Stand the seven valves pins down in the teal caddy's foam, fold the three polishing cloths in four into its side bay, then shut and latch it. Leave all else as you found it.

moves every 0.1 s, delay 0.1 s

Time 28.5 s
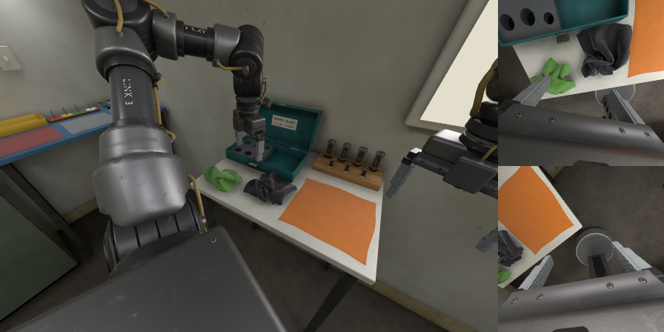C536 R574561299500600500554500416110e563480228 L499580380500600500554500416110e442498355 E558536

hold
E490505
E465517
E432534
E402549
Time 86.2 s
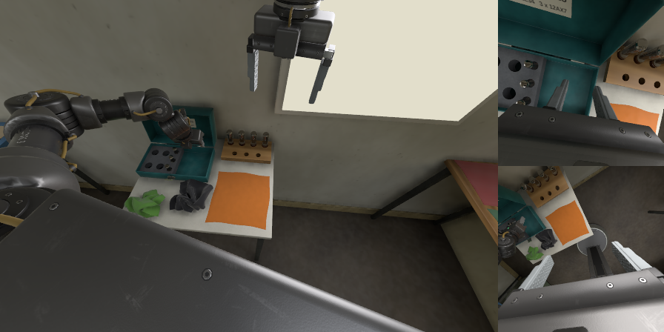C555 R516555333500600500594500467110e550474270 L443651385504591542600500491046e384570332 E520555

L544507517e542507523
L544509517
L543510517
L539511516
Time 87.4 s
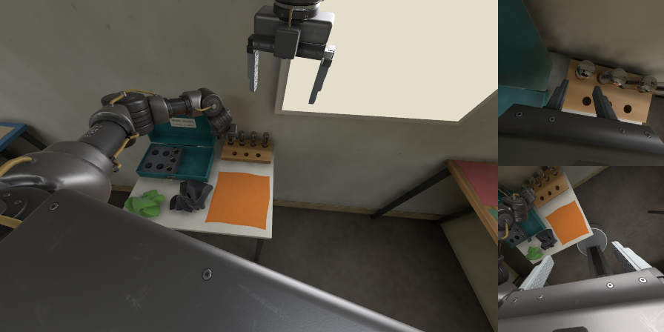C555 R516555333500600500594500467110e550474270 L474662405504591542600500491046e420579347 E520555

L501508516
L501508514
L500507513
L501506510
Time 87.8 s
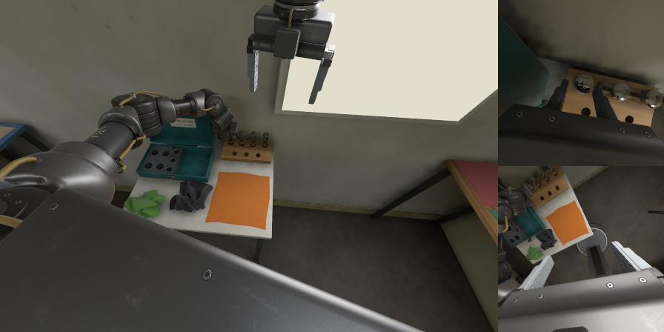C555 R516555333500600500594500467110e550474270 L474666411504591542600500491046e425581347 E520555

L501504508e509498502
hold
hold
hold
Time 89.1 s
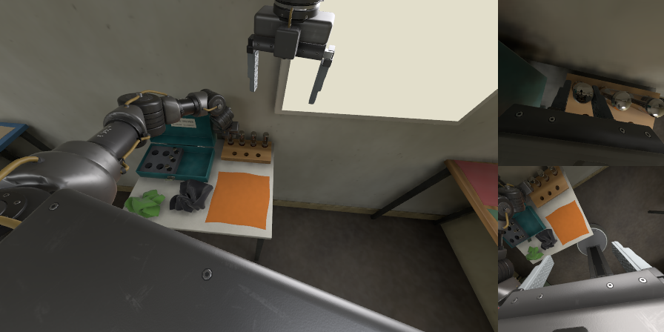C555 R516555333500600500594500467110e550474270 L475667414504591542600500491037e429580348 E520555

hold
L500500500500500500497
hold
L500500499500500500497
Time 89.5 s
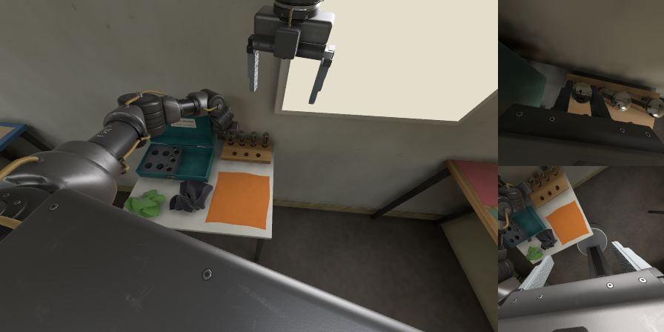C555 R516555333500600500594500467110e550474270 L475667414504591542600500491032e429580348 E520555

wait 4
L500497500
L500494500
L501490500
L501488500
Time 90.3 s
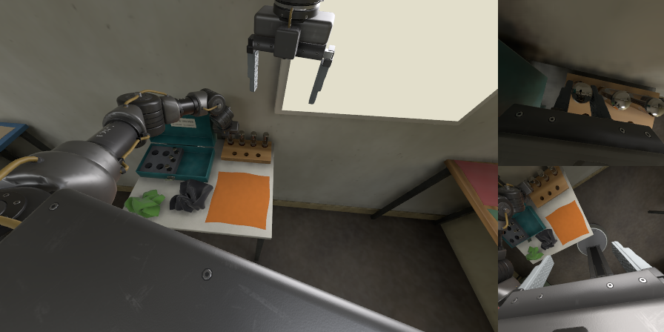C555 R516555333500600500594500467110e550474270 L475667414504591542600500491031e428580348 E520555

L501486500
L500486500
L500486500
L499487499
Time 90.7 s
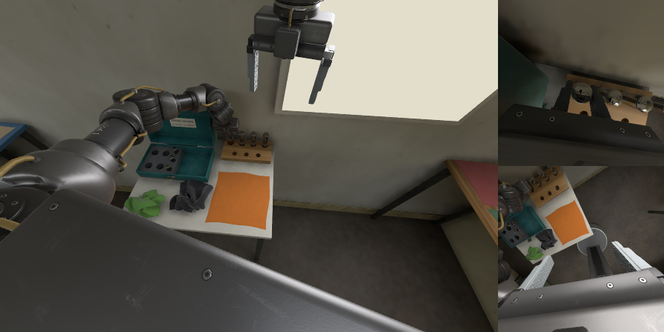C555 R516555333500600500594500467110e550474270 L475662414504591542600500491031e427578348 E520555

L499487496
L499487491
L497487484
L495487478
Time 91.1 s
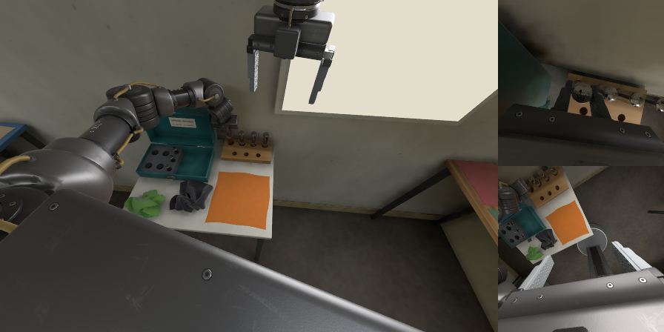C555 R516555333500600500594500467110e550474270 L475657413504591542600500491031e424575348 E520555

L494488472
L494488470
L493489470e483493497
L491491473
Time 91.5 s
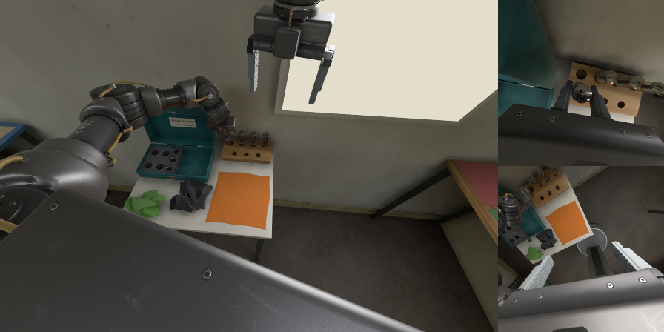C555 R516555333500600500594500467110e550474270 L473652403504591542600500491031e416574347 E520555

L485492475
L477494476
L465495478
L455496480
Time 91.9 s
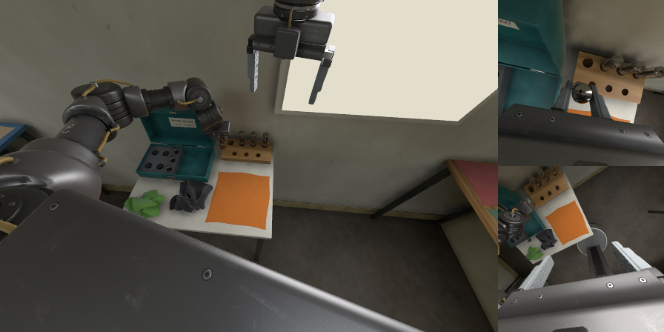C555 R516555333500600500594500467110e550474270 L467648393504591542600500491031e407572345 E520555

L450496485
L451497491
L452498497
L454499502
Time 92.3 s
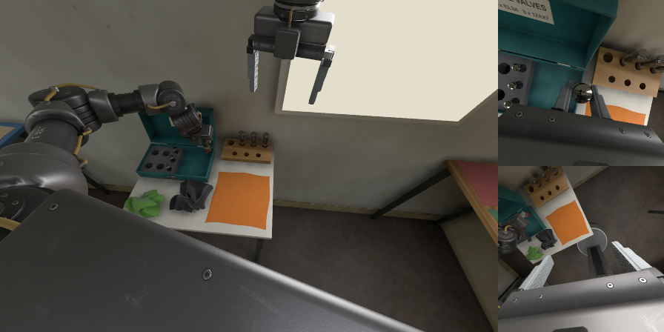C555 R516555333500600500594500467110e551474270 L449647387504591542600500491031e391570337 E520555

L452500505
L449501506e469489476
L447500507e471487476
L446499507
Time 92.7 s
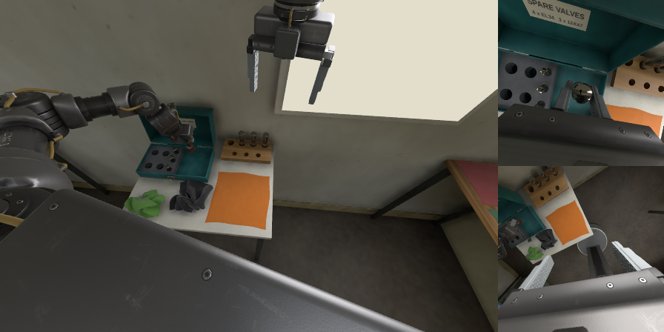C555 R516555333500600500594500467110e550474270 L430647388504591542600500491031e377567327 E520555

L448499507
L448500507
L451500507
L454500507
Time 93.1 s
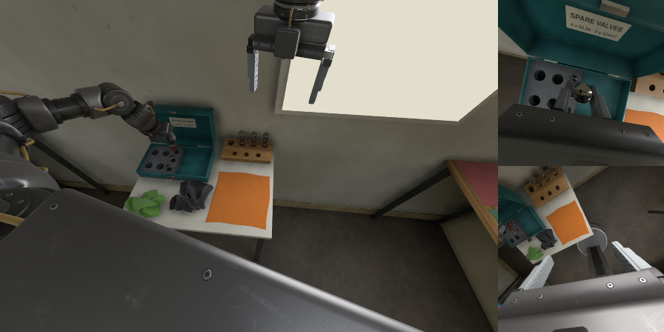C555 R516555333500600500594500467110e550474270 L409647390504591542600500491031e368563318 E520555

L459500506
L464500506
L471500504
L479500504
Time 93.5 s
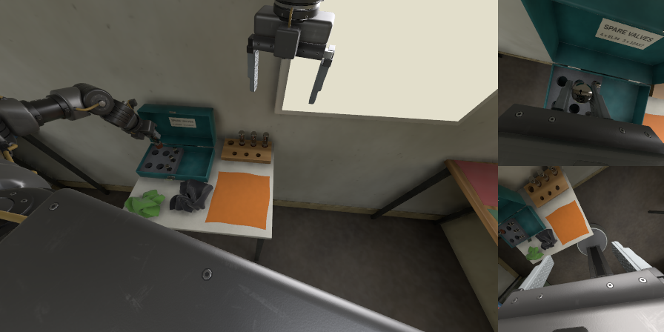C555 R516555333500600500594500467110e550474270 L392647393504591542600500491031e364561313 E520555

L485503503
L489506503
L492511502
L492515502
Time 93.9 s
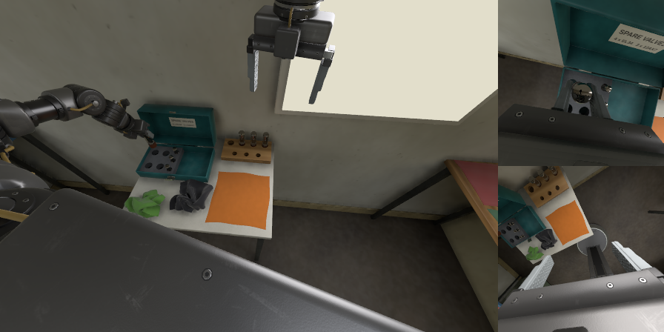C555 R516555333500600500594500467110e550474270 L385649394504591542600500491031e363561312 E520555

L493518501
L495517502
L497515501
L497511501
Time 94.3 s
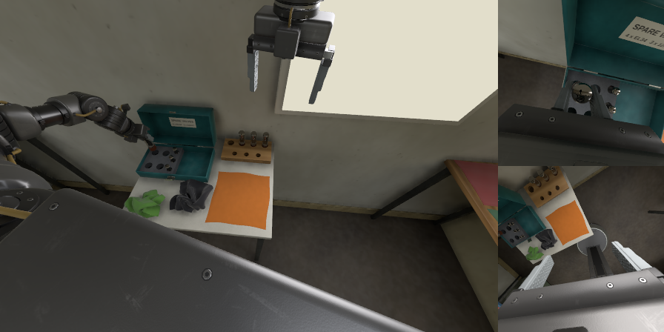C555 R516555333500600500594500467110e550474270 L383655395504591542600500491031e364564313 E520555

L498506500
hold
hold
hold
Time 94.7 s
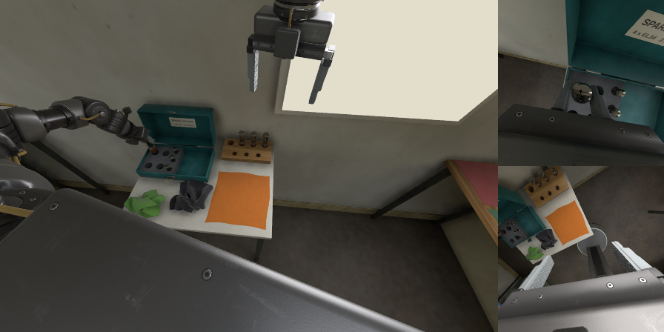C555 R516555333500600500594500467110e550474270 L382658395504591542600500491031e365565313 E520555

hold
hold
hold
L501499500
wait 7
L500502499
L500504499
L500506500
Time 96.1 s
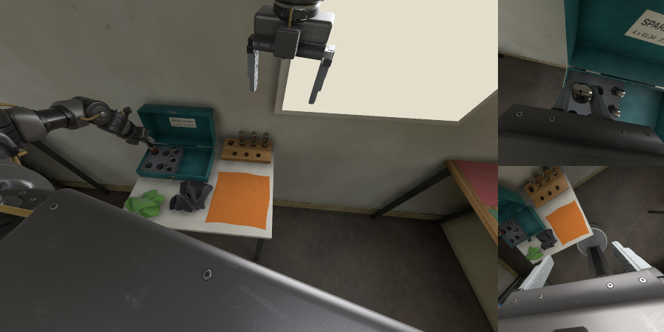C555 R516555333500600500594500467110e550474270 L382659395504591542600500491031e365565313 E520555

L500507500
L500509500
L500510499
L500510500
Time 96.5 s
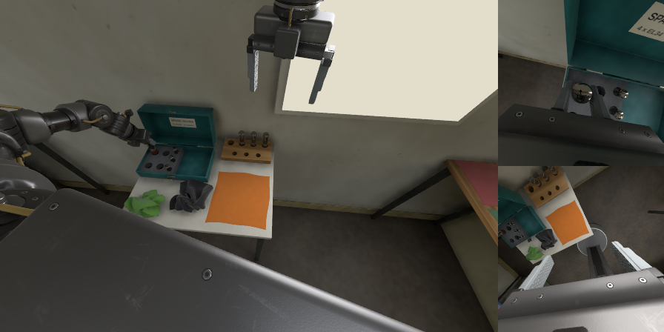C555 R516555333500600500594500467110e550474270 L382662395504591542600500491031e366567314 E520555

L500509500
L500508500
L501508499e503501504
L501506500
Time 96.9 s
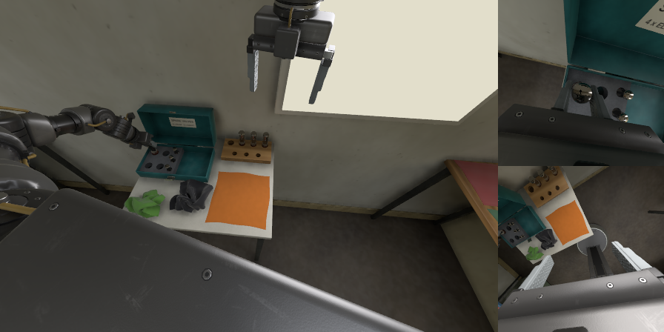C555 R516555333500600500594500467110e550474270 L382666395504591542600500491031e367569315 E520555

L500504500
hold
hold
hold
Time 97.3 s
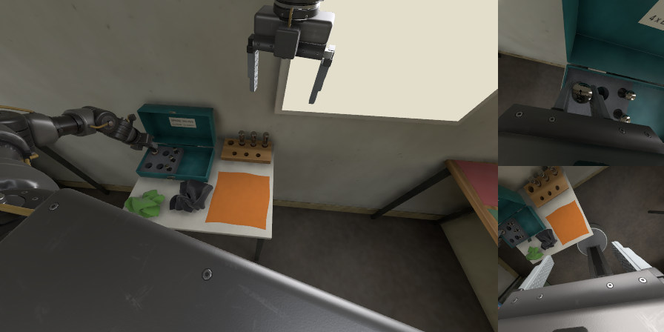C555 R516555333500600500594500467110e550474270 L382667395504591542600500491031e367569316 E520555

L500500500
hold
L500501500500500500513
hold
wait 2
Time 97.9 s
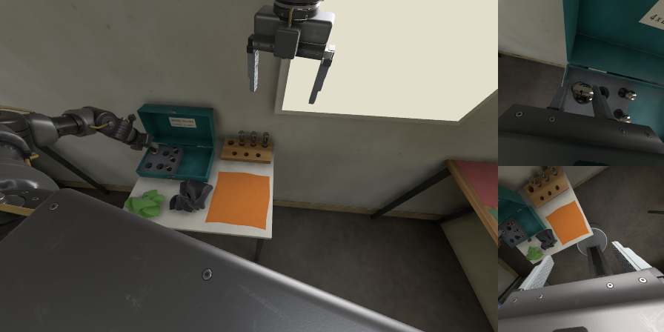C555 R516555333500600500594500467110e550474270 L382667395504591542600500491044e367569316 E520555

hold
hold
hold
hold
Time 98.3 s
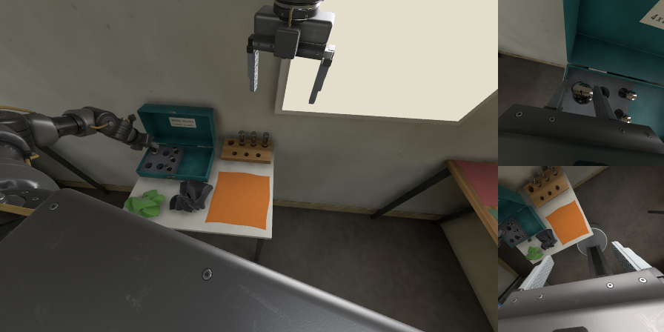C555 R516555333500600500594500467110e550474270 L382667395504591542600500491044e368569316 E520555

L500493497
L500487494
L499480492
L500478490
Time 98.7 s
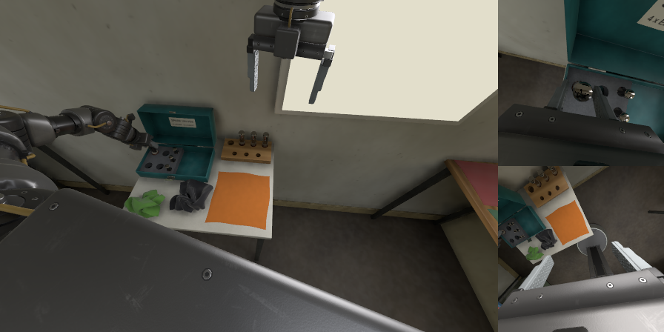C555 R516555333500600500594500467110e550474270 L382665394504591542600500491044e366567314 E520555

L499477489
L500478490
L500481493
L501486494
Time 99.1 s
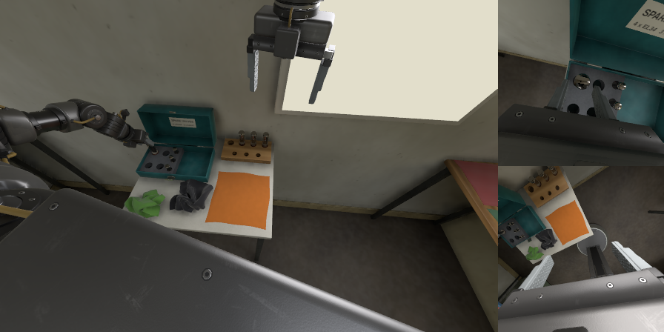C555 R516555333500600500594500467110e550474270 L381656391504591542600500491044e362562310 E520555

L505490497
L512493498
L523495499
L534496498
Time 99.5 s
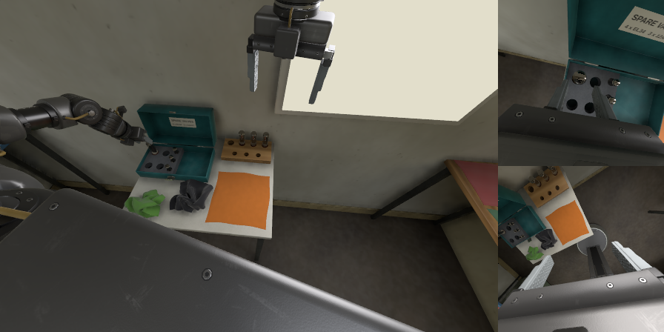C555 R516555333500600500594500467110e550474270 L383652389504591542600500491044e361560308 E520555

L543496498
L549497497
L555497497
L558497497e520508524
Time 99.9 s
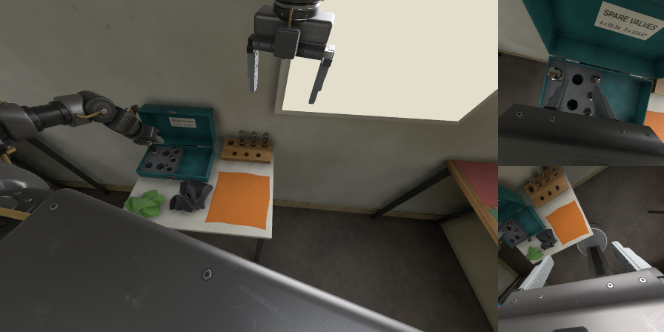C555 R516555333500600500594500467110e550474270 L399651388504591542600500491044e364562312 E520555

L560497497e525507528
L559498498
L556499498
L553500499
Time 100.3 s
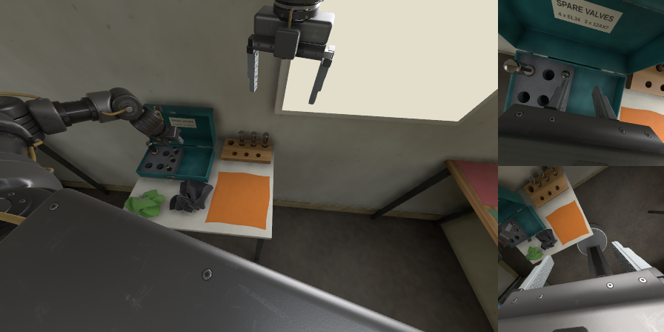C555 R516555333500600500594500467110e550474270 L421650387504591542600500491044e372566322 E520555

L549500499
L547501501
L548503502
L550505504
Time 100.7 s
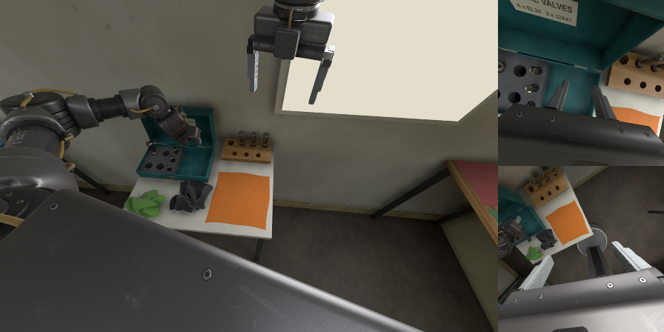C555 R516555333500600500594500467110e550474270 L441650387504591542600500491044e385570332 E520555

L553506505e547507525
L552507507e549506523
L551507508e548508519
L550508509
